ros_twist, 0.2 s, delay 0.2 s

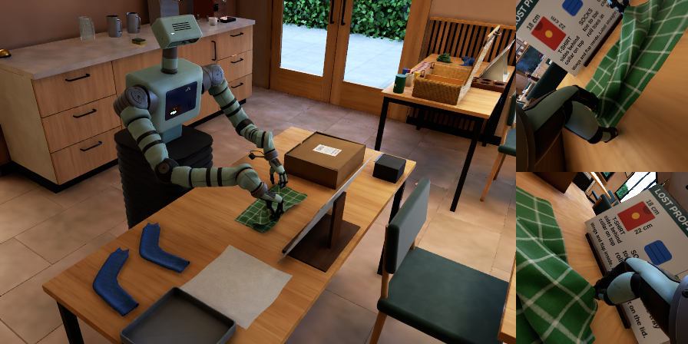R 670 -110 49, 13 0 -99, 85 51 11, 0, tips 11 36 104, 18 40 105, 4 37 102. L 525 132 14, 0 0 -100, -98 18 0, 31, tips 13 -17 104, 17 -61 105, 4 -61 106. Base. Camera 1306 -1206 968, -48 72 -50, 83 56 2

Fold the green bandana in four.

right_twist: {linear: {x: -0.032, y: -0.017, z: 0.021}, angular: {x: 0.05, y: -0.15, z: -0.14}}
right_gripper: {position: 0.000}
right_thumb: {thumb_x: 0.000, thumb_y: 0.000, thumb_z: 0.000}
right_index: {index_x: 0.000, index_y: 0.000, index_z: 0.000}
right_middle: {middle_x: 0.000, middle_y: -0.006, middle_z: 0.003}
left_twist: {linear: {x: 0.000, y: 0.000, z: 0.000}, angular: {x: 0.00, y: 0.00, z: 0.00}}
left_gripper: {position: 0.032}
left_thumb: {thumb_x: 0.000, thumb_y: 0.000, thumb_z: 0.000}
left_index: {index_x: 0.000, index_y: 0.000, index_z: 0.000}
left_middle: {middle_x: 0.000, middle_y: 0.000, middle_z: 0.000}
cmd_vel: {linear: {x: 0.000, y: 0.000}, angular: {z: 0.00}}
